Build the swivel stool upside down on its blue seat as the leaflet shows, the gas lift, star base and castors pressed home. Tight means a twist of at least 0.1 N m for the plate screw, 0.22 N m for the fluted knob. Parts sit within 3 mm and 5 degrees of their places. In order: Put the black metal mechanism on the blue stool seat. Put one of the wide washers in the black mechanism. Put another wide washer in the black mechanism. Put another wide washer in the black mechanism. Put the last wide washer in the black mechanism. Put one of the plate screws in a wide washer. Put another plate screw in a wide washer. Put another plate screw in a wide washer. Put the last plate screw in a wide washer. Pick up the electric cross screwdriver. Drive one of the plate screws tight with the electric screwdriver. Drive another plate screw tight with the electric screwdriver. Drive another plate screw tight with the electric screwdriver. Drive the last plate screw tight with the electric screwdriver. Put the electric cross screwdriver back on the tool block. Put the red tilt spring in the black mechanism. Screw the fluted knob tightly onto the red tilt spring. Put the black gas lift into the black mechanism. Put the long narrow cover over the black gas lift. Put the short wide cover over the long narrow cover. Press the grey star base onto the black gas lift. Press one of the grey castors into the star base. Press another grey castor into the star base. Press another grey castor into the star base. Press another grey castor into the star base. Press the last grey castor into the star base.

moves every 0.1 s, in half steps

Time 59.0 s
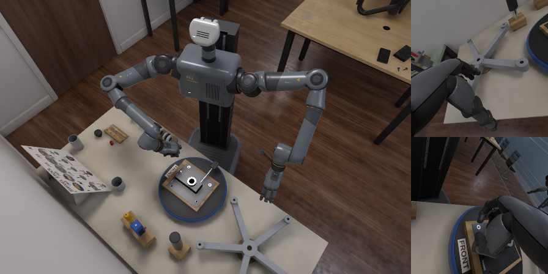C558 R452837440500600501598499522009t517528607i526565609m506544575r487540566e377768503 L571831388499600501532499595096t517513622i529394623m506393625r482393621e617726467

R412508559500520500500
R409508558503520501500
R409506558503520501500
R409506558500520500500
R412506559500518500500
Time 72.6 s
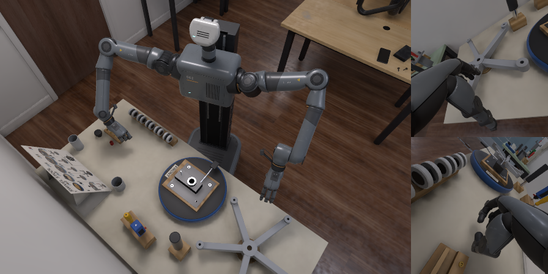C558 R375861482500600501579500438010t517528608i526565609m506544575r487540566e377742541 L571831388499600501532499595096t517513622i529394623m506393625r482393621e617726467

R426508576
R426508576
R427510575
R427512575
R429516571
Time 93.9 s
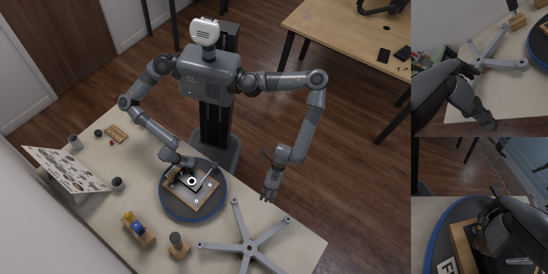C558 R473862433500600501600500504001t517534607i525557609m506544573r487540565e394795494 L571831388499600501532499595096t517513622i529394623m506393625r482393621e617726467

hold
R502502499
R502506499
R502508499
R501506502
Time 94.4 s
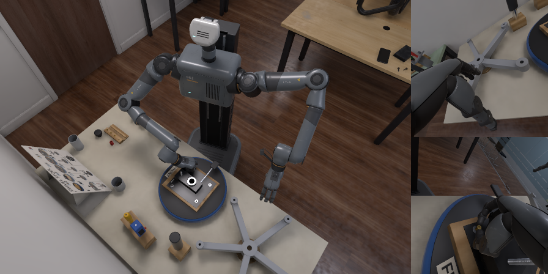C558 R473863432500600501600500504001t517533607i525557609m506544573r487540565e395796494 L571831388499600501532499595096t517513622i529394623m506393625r482393621e617726467

R500504500
hold
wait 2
Rt500501500
R501500502t500499500i500501500
Rt500498500i500502500
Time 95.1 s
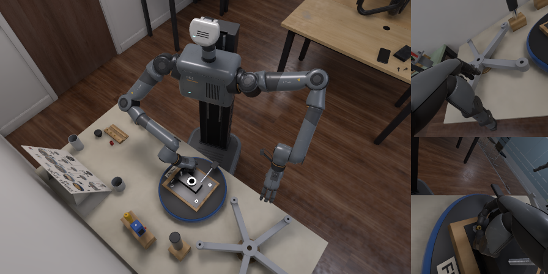C558 R473864432500600501600500504001t517533607i525557609m506544573r487540565e395796494 L571831388500600501532499595096t517513622i529394623m506393625r482393621e617726467

Rt500498500i500503500
Rt500497500i500503500
hold
Rt500497500
Rt500499500
Rt500501500i500502500m500500501r500500501
hold
Rm500500501r500500501
Rm500500501r500500501
hold
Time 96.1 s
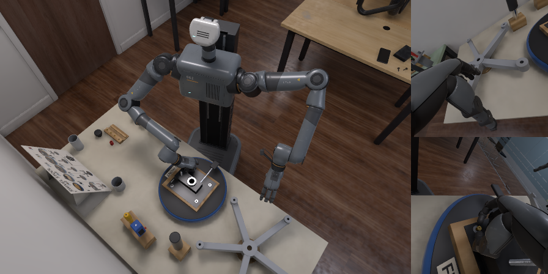C558 R473864432500600501600500504006t517530607i525563609m506544574r487540566e395796494 L571831388499600501532499595096t517513622i529394623m506393625r482393621e617726467

hold
R498484501
R496470501
R479460509
R459460522500498500500e464466522
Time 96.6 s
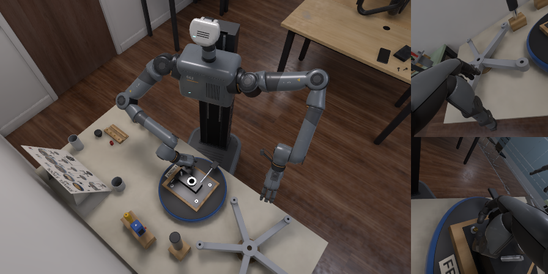C558 R471858433500600501600500504006t517530607i525563609m506544575r487540566e392794495 L571831388499600501532499595096t517513622i529394623m506393625r482393621e617726467

R432474535500496500500
R410490545502494499500
R402502548502494499500
R402506548
R402508548501496502500
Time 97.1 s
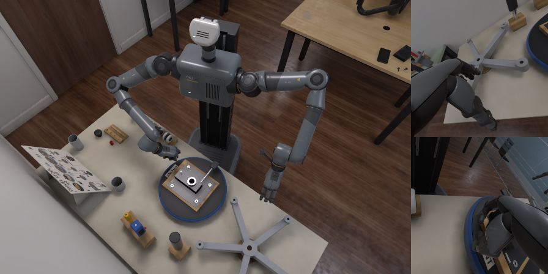C558 R445855447500600501600500508006t517530607i525563609m506544575r487540566e380782512 L571831388499600501532499595096t517513622i529394623m506393625r482393621e617726467

R402508548501494502500
R402508548502494499500
R402508548502494499500
R401508549501494502500
R401508549501496502500
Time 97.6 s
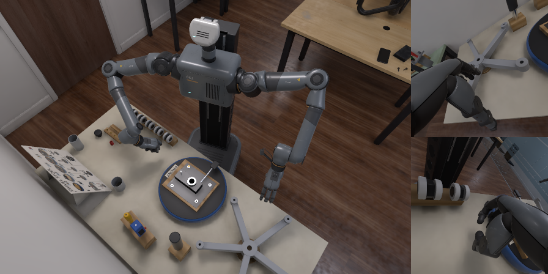C558 R418857461500600501599500514006t517530607i525563609m506544575r487540566e376768526 L571831388499600501532499595096t517513622i529394623m506393625r482393621e617726467

R401508549501496502500
R402506548500494500500e497460524
R402506548500494500500e498462518
R402508548503496501500
R402508548503496501500
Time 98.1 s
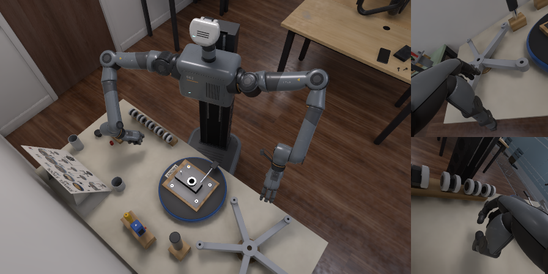C558 R391859474501600502598499518006t517530607i525563609m506544575r487540566e375758534 L571831388499600501532499595096t517513622i529394623m506393625r482393621e617726467

R402508548500494500500
R401508549500494500500
R401508549501496502500
R402510548501496502500
R407516548501494502500
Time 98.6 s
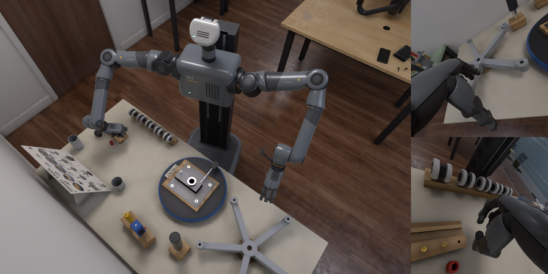C558 R365861488501600501597499523006t517530607i525563609m506544575r487540566e375757536 L571831388499600501532499595096t517513622i529394623m506393625r482393621e617726467

R424530538
R446542527501496502500
R473544513e502534482
R493536504
R501518497 L502500499
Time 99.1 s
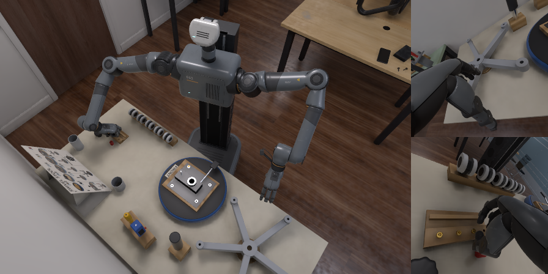C558 R355871494501600502597499525006t517530607i525563609m506544575r487540566e376766532 L571831388500600501532499595096t517513622i529394623m506393625r482393621e617727467

R502506499
hold
hold
R498510501
R499518503
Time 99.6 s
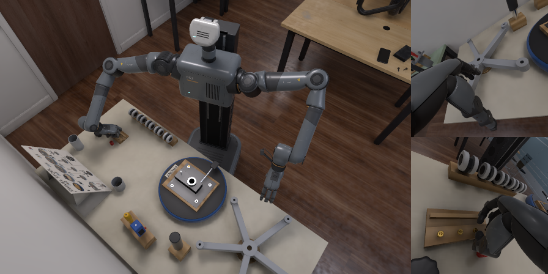C558 R355873494500600502597499525006t517530607i525563609m506544575r487540566e376768532 L571831388499600501532499595096t517513622i529394623m506393625r482393621e617727467

R501518502499500498500
R500516500
R502514499
R500512500
R499508498
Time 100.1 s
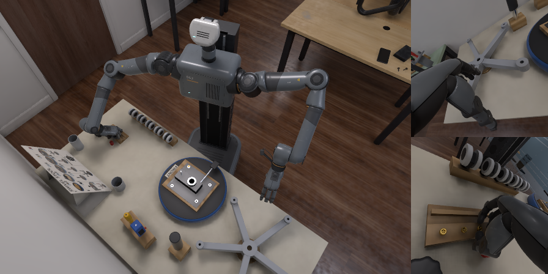C558 R355876494501600502597499525006t517531607i525563608m506544575r487540566e377771531 L571831388499600501532499595096t517513622i529394623m506393625r482393621e617727467

Rt500500501
Rt500499501
R500502500i500500501 L497500499
hold
R502502499t500499501 L500500500
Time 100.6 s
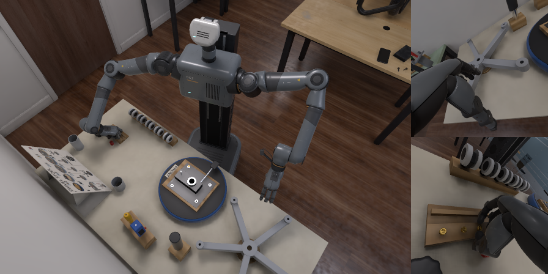C558 R355876494501600502597499525006t517531607i525562609m506544575r487540566e377771531 L571831388499600501532499595096t517513622i529394623m506393625r482393621e617727467

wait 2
Rt500501501i500498501
Rt500504500i500495500
hold
Rt500504500i500495500
Ri500495500
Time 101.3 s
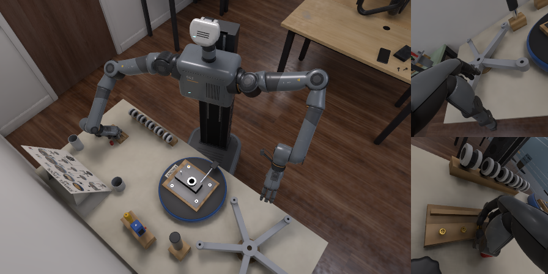C558 R355876494501600502597499525001t517533607i525558609m506544575r487540566e377771531 L571831388499600501532499595096t517513622i529394623m506393625r482393621e617727467

Rt500499500i500499500
R500504500i500500499m500500498r500500499
Rr500500498
Rt500501500i500499500m500500497
Rr500501498
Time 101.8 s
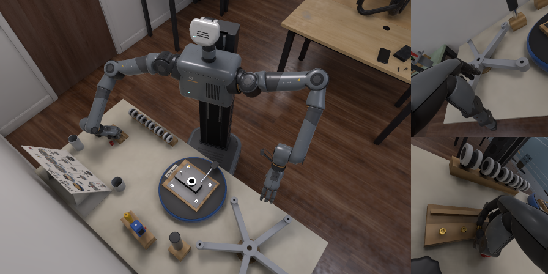C558 R355876494501600502597499525000t517534607i525557608m506544572r487540565e377772531 L571831388499600501532499595096t517513622i529394623m506393625r482393621e617727467

hold
R500500500
R500494500
R500484500
R500472500500498500500
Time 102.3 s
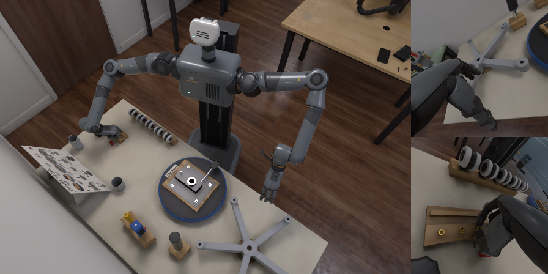C558 R355874494501600501597499525000t517533607i525557609m506544571r487541564e376770531 L571831388500600501532499595096t517513622i529394623m506393625r482393621e617727467

R503462501m500500501
R517446496500496500500r500499501 L500500500
R536434488500494500500
R565444478500492500500t501500500
R589464472500492500500
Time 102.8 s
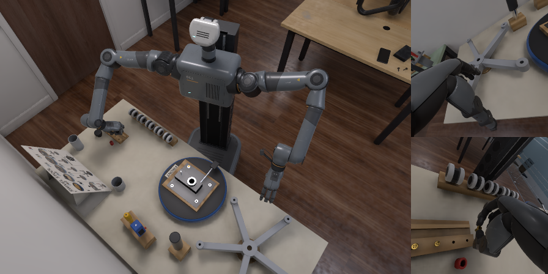C558 R363861491500600501595499530000t517533607i525557609m506544572r487540564e375757536 L571831388500600501532499595096t517513622i529394623m506393625r482393621e617727467

R598478466499492498500
R599484465501492497500e498488494
R602488466502492499500t499501500e497492492
R600488467500494500500
R600488467499494498500
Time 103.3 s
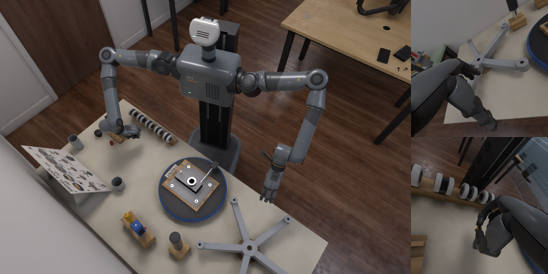C558 R393856480500600502593500537001t517533608i525556609m506544572r487540564e375754535 L571831388500600501532499595096t517513622i529394623m506393625r482393621e617726467

R599488465499492498500
R598488464499492498500
R599488461499492498500
R598488459500492500500
R597488457500492500500
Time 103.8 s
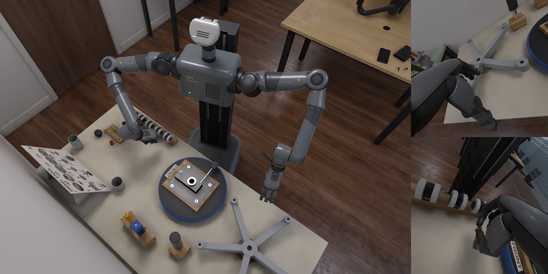C558 R420853469500600502590499544001t517533608i525556609m506544572r487540564e375764529 L571831388500600501532499595096t517513622i529394623m506393625r482393621e617726467

R596488453499494498500t501501500
R594488450499494498500
R593488448499492498500
R589488446500492500500e525548421
R588488444500492500500
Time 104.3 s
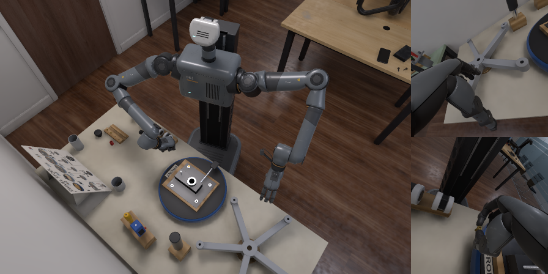C558 R443850456500600502587499550001t517533608i525556609m506544572r487540564e379779512 L571831388500600501532499595096t517513622i529394623m506393625r482393621e617726467

R588488441499492498500
R586488438500492500500
R585488436500492500500
R581488434497494499500
R582488431497494499500
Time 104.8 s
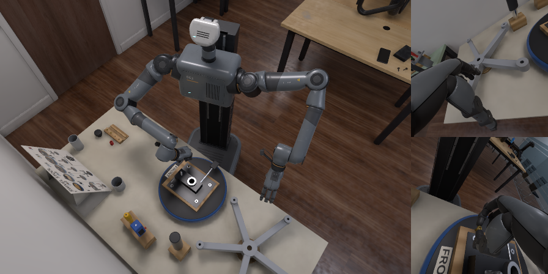C558 R469847436500600501582499557001t517533608i525556609m506544572r487540564e393789487 L571831388500600501532499595096t517513622i529394623m506393625r482393621e617726467

R581488430500492500500
R579488431500492500500
R579488431497492499500
R579490431497492499500
R579496431499492498500
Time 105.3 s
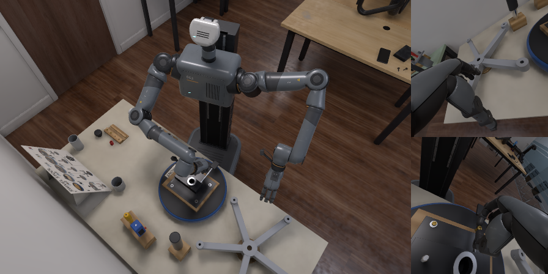C558 R491844416500600502577499563001t517533608i525556609m506544572r487540564e415788465 L571831388500600501532499595096t517513622i529394623m506393625r482393621e617726467

R578506434499494498500
R563530446497494499500
R542550462497494499500
R520552480497496499500
R504542492497498499500
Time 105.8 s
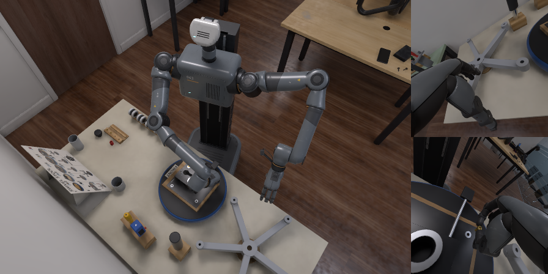C558 R503854406500600501574499567001t517533608i525556609m506544572r487540564e439786456 L571831388499600501532499595096t517513622i529394623m506393625r482393621e617726467

R497532499
R496524501
R500512500
hold
hold
hold
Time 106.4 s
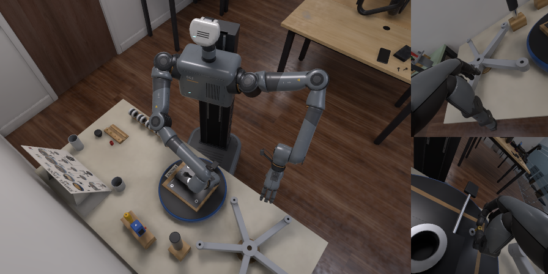C558 R503858406500600501574500567001t517533608i525556609m506544572r487540564e441787457 L571831388499600501532499595096t517513622i529394623m506393625r482393621e617726467

hold
hold
R498506501
R497512502
R498512501
R498510501
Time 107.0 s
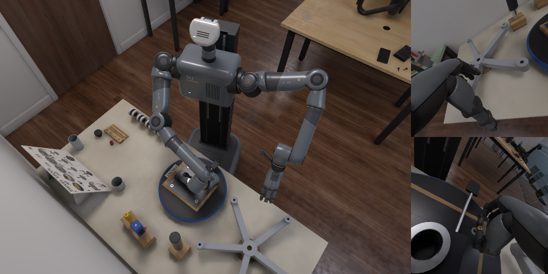C558 R502860406500600501574500567001t517533608i525556609m506544572r487540564e442788457 L571831388499600501532499595096t517513622i529394623m506393625r482393621e617727467

hold
hold
hold
R500502500
R502504499
R502504499
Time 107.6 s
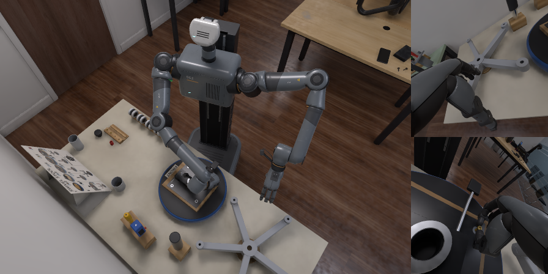C558 R502861406500600501574500567001t517533608i525556609m506544572r487540564e442788457 L571831388500600501532499595096t517513622i529394623m506393625r482393621e617726467

R503504501
R500504500
R497504499
hold
R500502500
